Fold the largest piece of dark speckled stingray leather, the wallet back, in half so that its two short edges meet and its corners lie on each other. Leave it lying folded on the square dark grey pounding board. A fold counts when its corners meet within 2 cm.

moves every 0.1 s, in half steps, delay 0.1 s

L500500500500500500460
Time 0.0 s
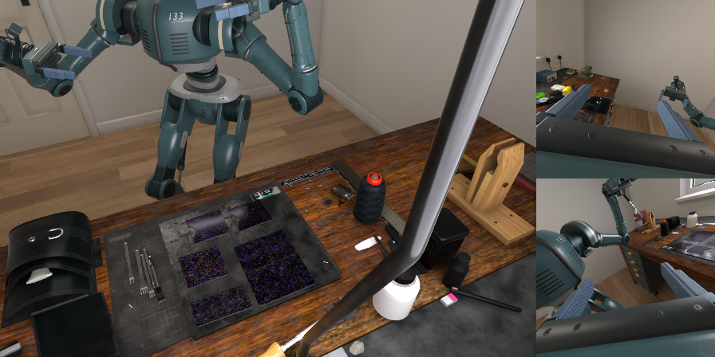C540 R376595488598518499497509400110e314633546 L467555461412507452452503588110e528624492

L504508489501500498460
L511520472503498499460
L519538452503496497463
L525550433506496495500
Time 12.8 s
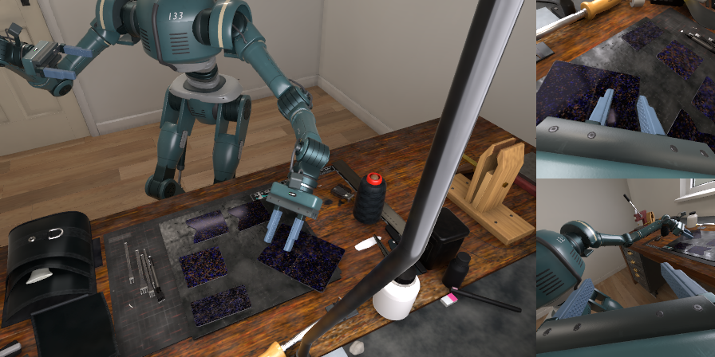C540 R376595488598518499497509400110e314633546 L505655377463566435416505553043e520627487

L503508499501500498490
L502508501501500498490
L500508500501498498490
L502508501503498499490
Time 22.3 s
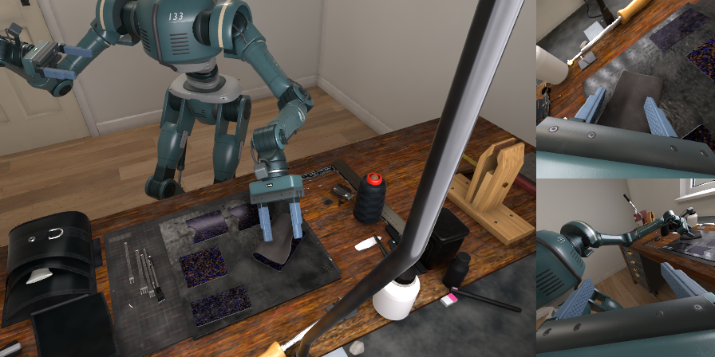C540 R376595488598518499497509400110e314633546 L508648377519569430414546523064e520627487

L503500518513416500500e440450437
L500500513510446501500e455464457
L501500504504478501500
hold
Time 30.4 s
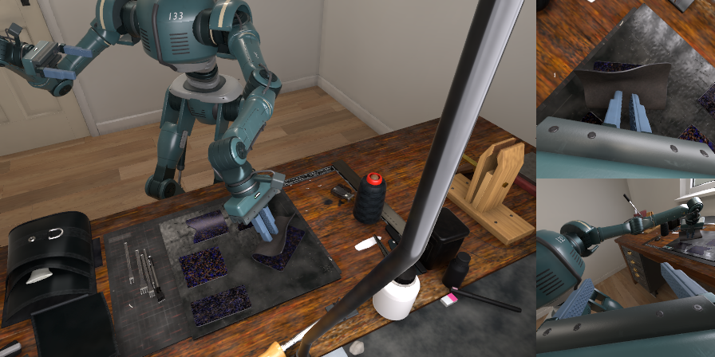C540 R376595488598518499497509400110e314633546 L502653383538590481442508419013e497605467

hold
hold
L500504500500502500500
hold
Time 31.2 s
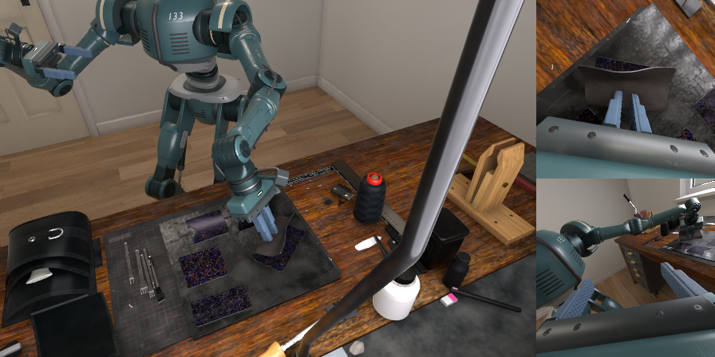C540 R376595488598518499497509400110e314633546 L502653384535591479449500414015e500606468

L497496495500492500500
L495498494
L496506492
L500520494
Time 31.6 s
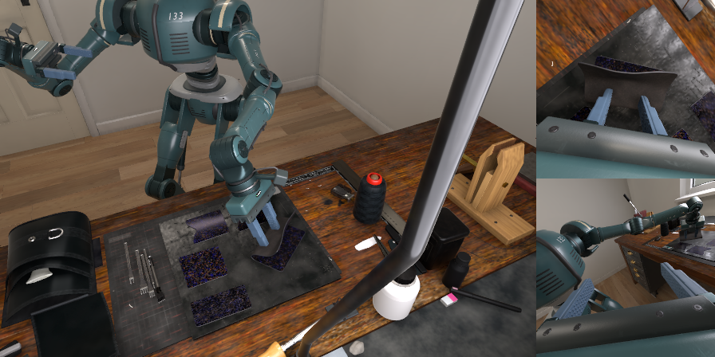C540 R376595488598518499497509400110e314633546 L501653383536591481452500412043e497605467

L501532496500500500500
L501532496
L501520498
L498502499
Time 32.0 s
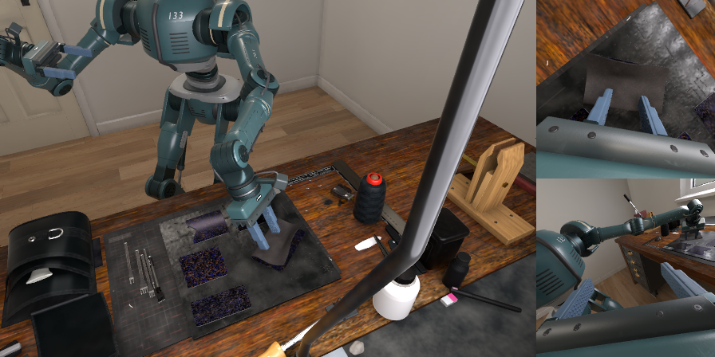C540 R376595489598517499497509400110e314633546 L502655382536591480452500412043e495605466

L496484499
L496482499
hold
hold
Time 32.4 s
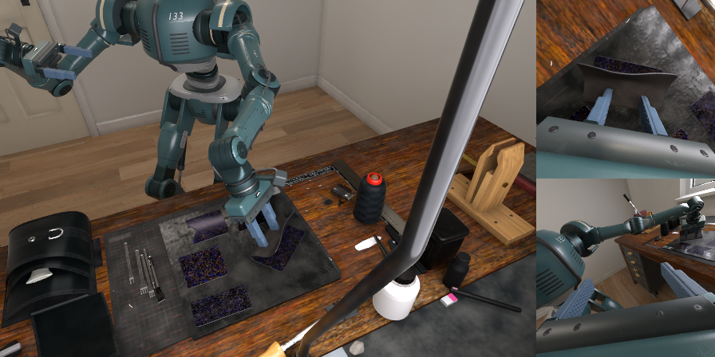C540 R376595488598518499497509400110e314633546 L501652382536591481452501412043e496604466

hold
L500500500
L500500500500500500540
L500500500500500500540
L500500500500500500540
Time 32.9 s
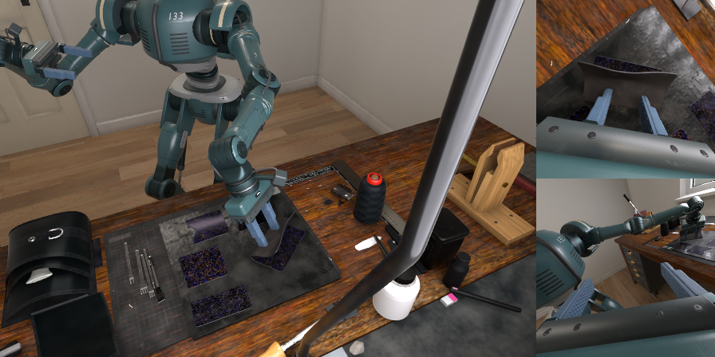C540 R376595488598518499497509400110e314633546 L501652382536591481452501412044e496604466

L500500500500500500535
L503504499
L503522499
L503536499
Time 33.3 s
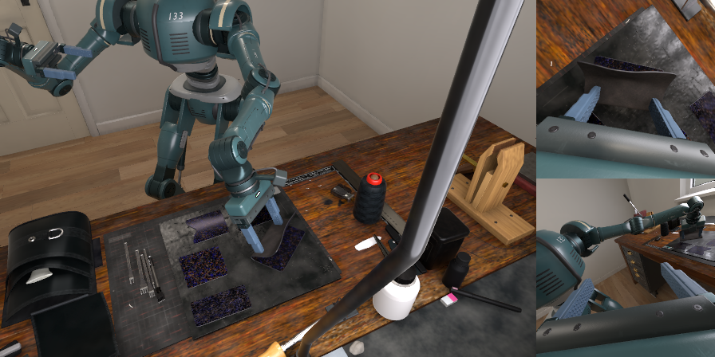C540 R376595488598518499497509400110e314633546 L501653382536591481452500412085e496604466

L503534499
L503520499
L500502500
L497482501
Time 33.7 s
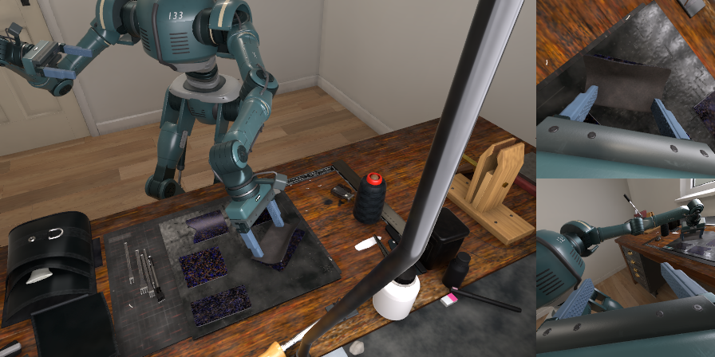C540 R376595488598517499497509400110e314633546 L501655382536591481452500412088e495605466

L497470503
L495466503
L497480501
hold
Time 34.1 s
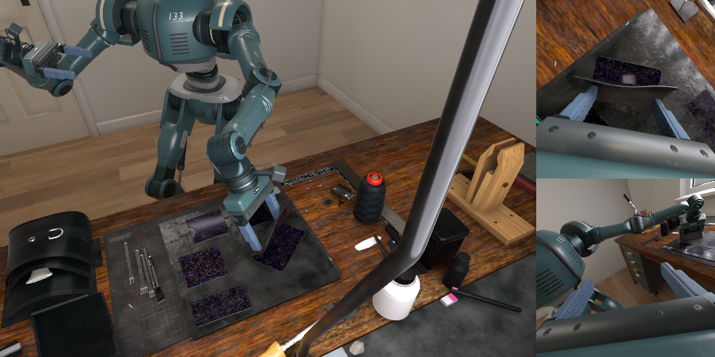C540 R376595488598518499497509400110e314633546 L500650383536591481452501412088e497604466

hold
L500500500
L500500500500500500490
L501502498497500495490
L503504499495500490490
L507508498493500487490
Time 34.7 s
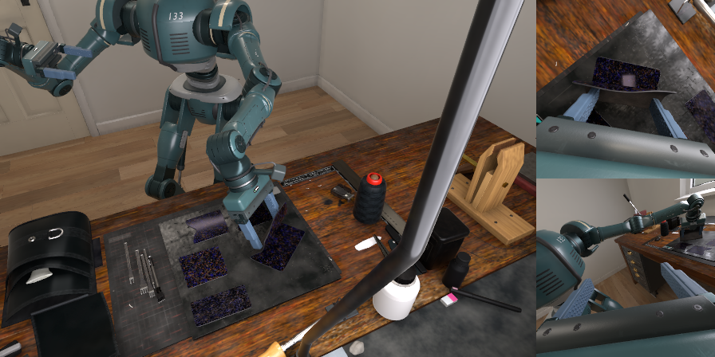C540 R376595488598518499497509400110e314633546 L500649382537591480452501412078e497603466

L510512495493500487490
L511516493493500489490
L511520493495500490500
L512524495497500495503
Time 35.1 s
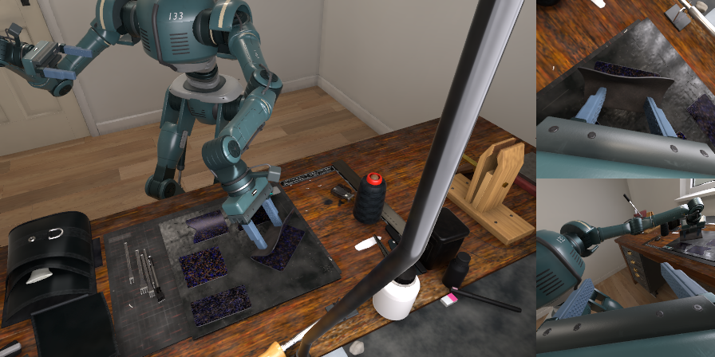C540 R376595488598518499497509400110e314633546 L502652382545586476452500412059e498605467

L510526495
L514520494
L520514490
L528514486501498498500
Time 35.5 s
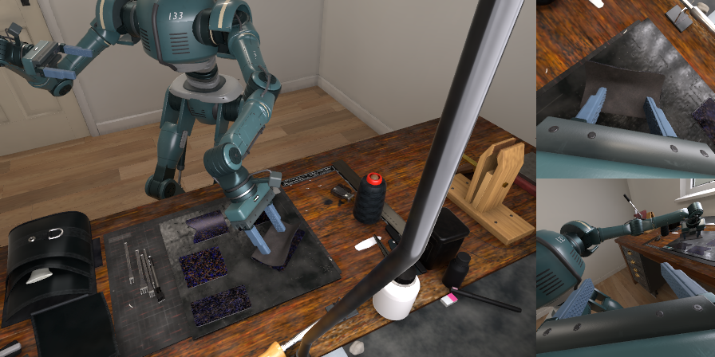C540 R376595488598517499497509400110e314633546 L504655381546585475452500412062e497607467

L533514483
L535514484499500497500
L532514485
L524514491
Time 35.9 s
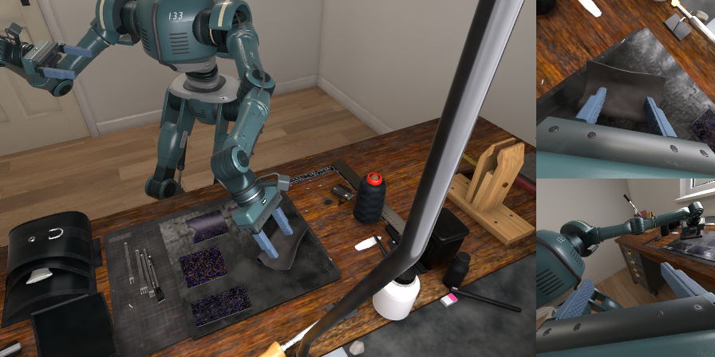C540 R376595488598517499497509400110e314633546 L508655378548584475453500412062e493605466

hold
hold
hold
L494514506
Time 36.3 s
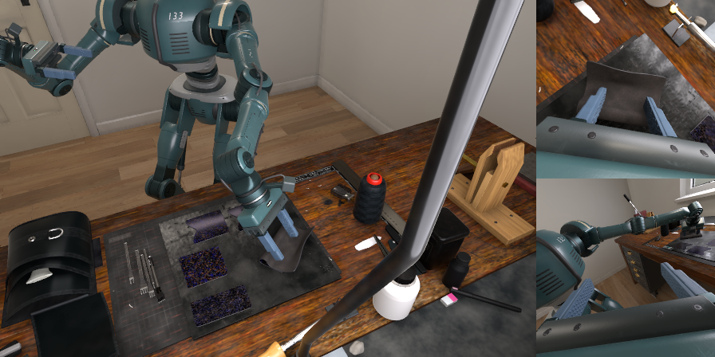C540 R376595488598517499497509400110e314633546 L511655377548584474452500412062e491604465

L482512511
L474512515501500503500
L472510516503500505500
L474510515505500506500
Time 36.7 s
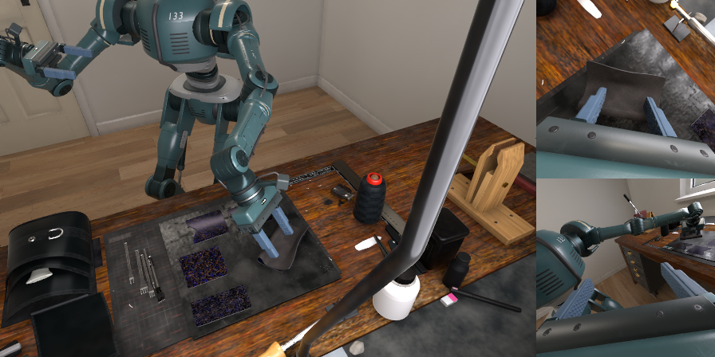C540 R376595488598518499497509400110e314633546 L507655379548584474452500412062e495606466

L479508512505500506500
L485498508506500508500
L492486506505500510500
L492476506505500510500
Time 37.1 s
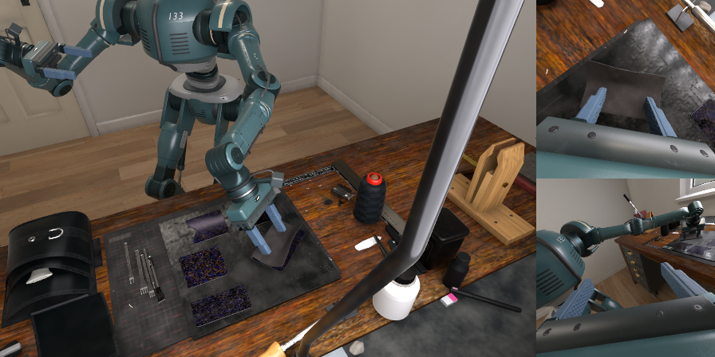C540 R376595488598518499497509400110e314633546 L504654381545586477453501412062e496606467

L490470505506500508500
L487472507506500508500
L487480507503500509500
L492488504502500507500
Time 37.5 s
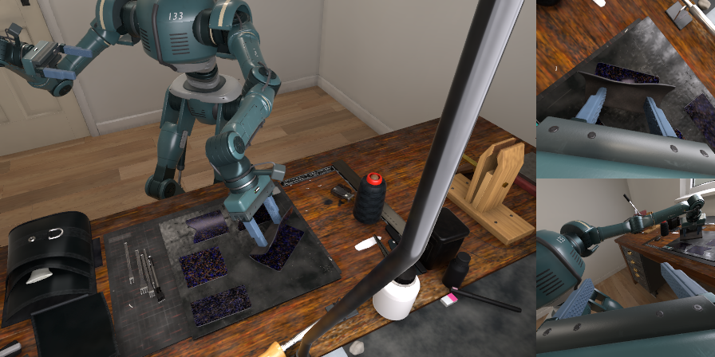C540 R376595488598518499497509400110e314633546 L502649382540589480452501412062e497603466

hold
hold
hold
hold
